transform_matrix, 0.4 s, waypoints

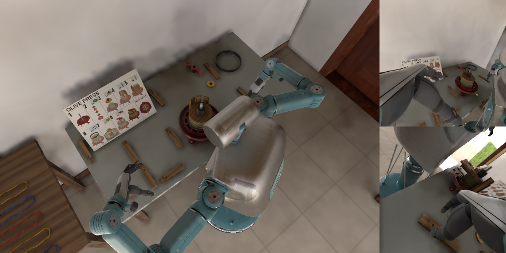R 165 -466 802, 0 0 -100, 35 94 0, 29, tips 15 16 124, 15 77 126, 6 43 74. L 362 324 1165, -41 -58 -71, -82 57 0, 96, tips 15 12 123, 21 -106 124, 4 -106 125. Base. Camera 114 457 2107, 20 -39 -90, -88 -48 1
right matrix: -0.935 0.355 0.003 0.165 0.355 0.935 0.002 -0.466 -0.002 0.003 -1.000 0.802; gripper: 0.029; thumb: 0.015 0.016 0.124; index: 0.015 0.077 0.126; middle: 0.006 0.043 0.074
left matrix: -0.408 -0.818 -0.405 0.362 -0.576 0.575 -0.581 0.324 0.709 -0.004 -0.705 1.165; gripper: 0.096; thumb: 0.015 0.012 0.123; index: 0.021 -0.106 0.124; middle: 0.004 -0.106 0.125
base: 0.000 0.000 0.000

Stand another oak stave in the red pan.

right matrix: -0.935 0.355 0.002 0.164 0.355 0.935 0.002 -0.467 -0.001 0.003 -1.000 0.756; gripper: 0.025; thumb: 0.015 0.018 0.124; index: 0.015 0.074 0.125; middle: 0.006 0.043 0.075
left matrix: -0.407 -0.818 -0.406 0.362 -0.576 0.575 -0.581 0.324 0.709 -0.003 -0.705 1.165
